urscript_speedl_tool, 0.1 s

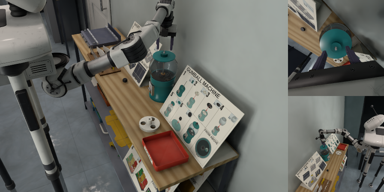R 112 592 1216, 1 100 -1, 99 -1 -17, 60. Camera 909, 0 60 80, 100 0 0

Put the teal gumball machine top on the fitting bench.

speedl(in_tool([0.001, 0.001, 0.042, 0.00, 0.00, 0.00]), a=5)
rq_move(116)
